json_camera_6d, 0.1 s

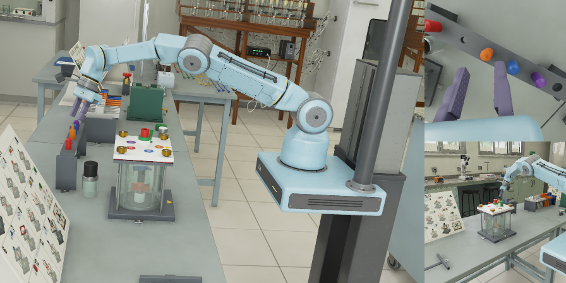R -442 -90 1616, -40 91 -3, -71 -29 64, 34. Base. Camera 1421, 12 -95 -29
{"arm": {"position": [-0.442, -0.090, 1.616], "rotation": [-0.579, -0.277, -0.766, -0.708, -0.294, 0.642], "gripper": 0.034}, "base": [0.000, 0.000, 0.000]}

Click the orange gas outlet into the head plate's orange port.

{"arm": {"position": [-0.445, -0.065, 1.619], "rotation": [-0.580, -0.278, -0.766, -0.708, -0.293, 0.642], "gripper": 0.034}, "base": [0.000, 0.000, 0.000]}
